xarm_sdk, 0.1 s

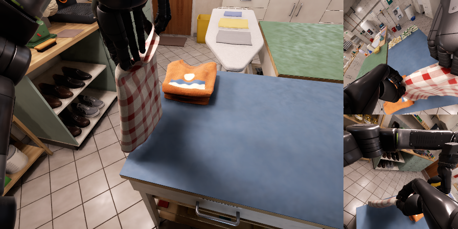R 371 179 1172, 0 0 -100, 71 71 0, 0, tips 16 43 123, 21 57 125, 4 55 125, -13 51 122, -27 53 109. L 538 180 1170, 0 -1 -100, -22 98 0, 0, tips 16 -41 123, 21 -56 125, 4 -57 125, -13 -52 122, -28 -54 109. Base. Head 14 40. Camera 126 23 1317, 67 19 -72, 25 -97 -2
right.set_servo_cartesian([371.1, 179.3, 1171.7, -179.9, 0.2, 135.1])
right.set_gripper_position(0)
right.move_thumb(15.8, 42.7, 122.8)
right.move_index(21.5, 57.2, 125.4)
right.move_middle(4.1, 54.7, 124.5)
right.move_ring(-12.7, 50.9, 121.5)
right.move_little(-27.2, 53.5, 109.3)
left.set_servo_cartesian([537.7, 179.7, 1170.5, -179.7, -0.2, -167.5])
left.set_gripper_position(3)
left.move_thumb(15.8, -41.1, 122.5)
left.move_index(21.1, -56.2, 124.6)
left.move_middle(3.6, -56.6, 124.5)
left.move_ring(-12.5, -52.3, 121.9)
left.move_little(-27.8, -54.2, 109.4)
base.move(0.0, 0.0, 0.0)
head.move(14.3, 40.1)

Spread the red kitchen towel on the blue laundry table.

right.set_servo_cartesian([371.3, 177.6, 1154.4, -180.0, 0.1, 135.2])
right.move_thumb(16.3, 50.3, 120.0)
right.move_index(20.7, 49.2, 122.4)
right.move_middle(4.2, 54.1, 123.5)
right.move_ring(-12.6, 50.8, 121.5)
right.move_little(-27.1, 53.4, 109.3)
left.set_servo_cartesian([537.9, 177.9, 1154.0, -179.7, -0.2, -167.5])
left.set_gripper_position(5)
left.move_thumb(16.3, -47.5, 120.3)
left.move_index(20.3, -51.3, 122.8)
left.move_middle(3.7, -54.8, 123.7)
left.move_ring(-12.5, -52.7, 121.9)
left.move_little(-27.7, -54.6, 109.4)
base.move(0.0, 0.1, 0.0)
